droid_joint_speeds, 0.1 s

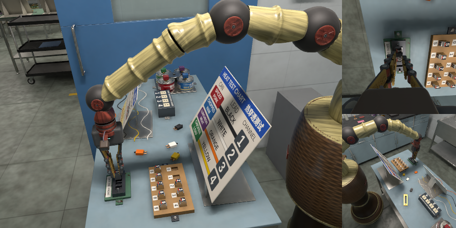R joints -25 64 7 53 0 57 83, 744 342 929, -3 -1 -100, -84 -54 2, 15. Torso joints 351. Base. Camera 274 881 1566, 36 -77 -52, -91 -40 -4

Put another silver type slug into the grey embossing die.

[0.01, 0.01, 0.03, 0.02, 0.00, -0.07, -0.01, 0.94, 0.000, 0.000, 0.000, 0.00]
